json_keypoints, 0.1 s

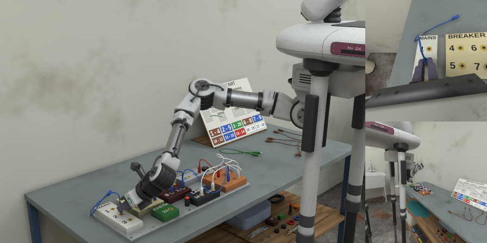R 566 550 66, 73 19 -65, 24 -97 -1, 10. Base. Camera -550 1295 772, 70 -64 -30, -68 -73 -2
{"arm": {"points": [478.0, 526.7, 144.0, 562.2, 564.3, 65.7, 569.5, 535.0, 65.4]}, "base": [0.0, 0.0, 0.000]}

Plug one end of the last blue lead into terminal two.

{"arm": {"points": [478.0, 526.6, 132.8, 563.3, 559.5, 54.5, 568.4, 539.7, 54.3]}}
